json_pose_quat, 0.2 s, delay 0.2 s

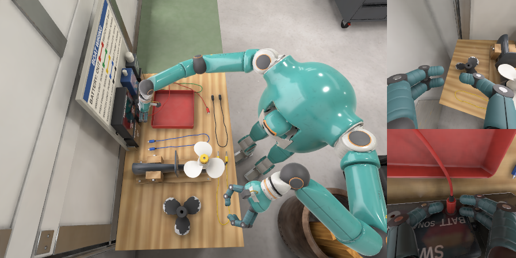R 618 -479 39, 33 -3 -94, 45 88 13, 27, tips 0 -23 129, 12 22 130, -12 21 130. L 566 160 356, 77 -9 -63, -32 -92 -25, 25, tips 0 22 129, 12 -21 130, -12 -21 130. Base. Camera 663 127 1063, -21 -34 -92, -83 55 -1
{"right": {"position": [0.618, -0.479, 0.039], "rotation": [0.165, 0.242, 0.956, 0.026], "gripper": 0.027, "thumb": [0.000, -0.023, 0.129], "index": [0.012, 0.022, 0.130], "middle": [-0.012, 0.021, 0.130]}, "left": {"position": [0.566, 0.160, 0.356], "rotation": [0.043, -0.881, 0.200, -0.426], "gripper": 0.025, "thumb": [0.000, 0.022, 0.129], "index": [0.012, -0.021, 0.130], "middle": [-0.012, -0.021, 0.130]}, "base": [0.000, 0.000, 0.000]}

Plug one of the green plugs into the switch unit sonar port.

{"right": {"position": [0.603, -0.476, 0.052], "rotation": [0.164, 0.244, 0.955, 0.026], "thumb": [0.000, -0.023, 0.130], "index": [0.012, 0.022, 0.131], "middle": [-0.012, 0.022, 0.131]}, "left": {"position": [0.566, 0.161, 0.357], "gripper": 0.026, "thumb": [0.000, 0.021, 0.129]}}
